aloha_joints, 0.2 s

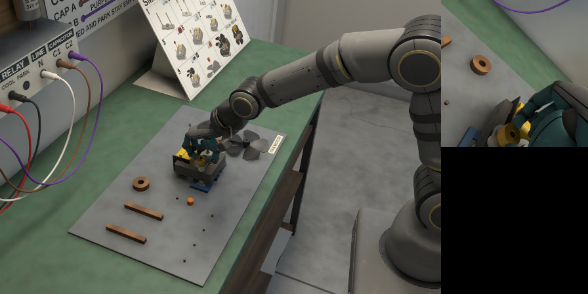R joints 0 17 -13 113 2 16 3, 518 -92 933, -4 1 -100, 96 -29 -4, 7, tips 10 24 91, 15 51 92, 6 38 53. Torso joints 531. Base. Camera 296 652 1608, 18 -75 -63, -96 -26 3
[0.003, 0.288, -0.226, 1.972, 0.040, 0.284, 0.060, 0.09, 0.010, 0.024, 0.091, 0.015, 0.051, 0.092, 0.006, 0.038, 0.053, 0.531, 0.000, 0.000, 0.000]

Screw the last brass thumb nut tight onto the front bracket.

[-0.149, 0.304, -0.366, 1.969, -0.065, 0.291, 0.268, 0.00, 0.017, 0.041, 0.082, 0.019, 0.033, 0.081, 0.006, 0.038, 0.053, 0.531, 0.000, 0.000, 0.000]
